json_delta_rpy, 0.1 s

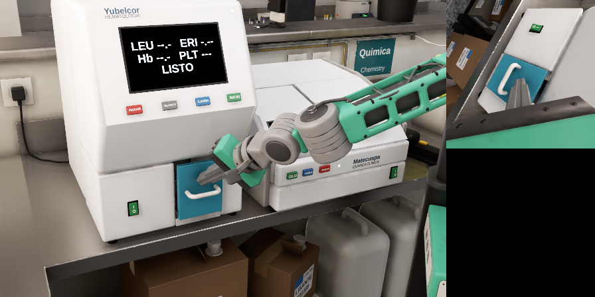R 139 -592 136, -33 -74 -59, 25 -67 70, 0. Camera 1021 -239 604, -87 -31 -39, -34 94 2

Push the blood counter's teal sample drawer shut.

{"arm": {"position": {"x": 8.9, "y": 5.4, "z": 7.9}}}
